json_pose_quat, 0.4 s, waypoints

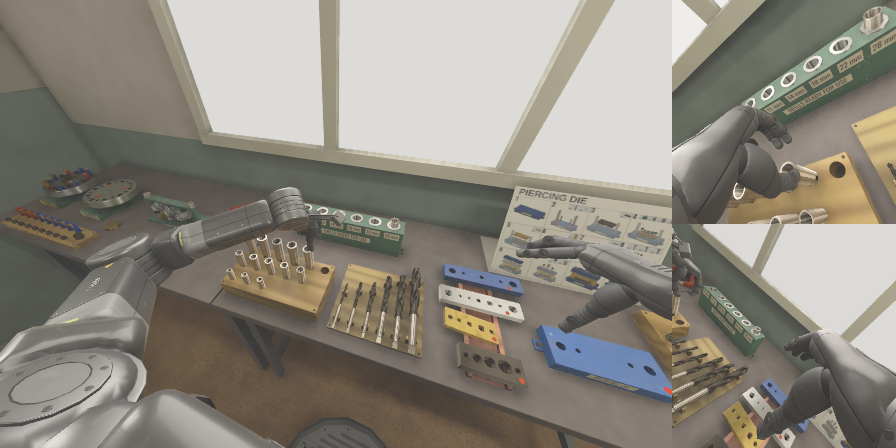R 386 -208 314, 24 29 -93, 81 46 36, 96, tips 15 -12 123, 21 106 124, 4 106 125, -13 107 122, -28 104 102. L 481 262 156, 1 0 -100, -97 -22 -1, 36, tips 15 -21 124, 23 -72 126, 6 -72 125, -10 -40 66, -21 -39 60. Base. Head 21 41. Camera 70 31 626, 70 28 -65, 36 -93 0
{"right": {"position": [0.386, -0.208, 0.314], "rotation": [0.034, 0.482, 0.855, 0.190], "gripper": 0.096, "thumb": [0.015, -0.012, 0.123], "index": [0.021, 0.106, 0.124], "middle": [0.004, 0.106, 0.125], "ring": [-0.013, 0.107, 0.122], "little": [-0.028, 0.104, 0.102]}, "left": {"position": [0.481, 0.262, 0.156], "rotation": [0.003, -0.782, 0.624, -0.004], "gripper": 0.036, "thumb": [0.015, -0.021, 0.124], "index": [0.023, -0.072, 0.126], "middle": [0.006, -0.072, 0.125], "ring": [-0.010, -0.040, 0.066], "little": [-0.021, -0.039, 0.060]}, "base": [0.000, 0.000, 0.000], "head": [0.373, 0.711]}

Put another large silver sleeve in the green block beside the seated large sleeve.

{"left": {"position": [0.465, 0.278, 0.155], "rotation": [0.002, -0.783, 0.622, 0.001], "thumb": [0.015, -0.020, 0.124], "index": [0.024, -0.073, 0.126], "middle": [0.006, -0.073, 0.125], "little": [-0.021, -0.039, 0.059]}, "head": [0.375, 0.711]}
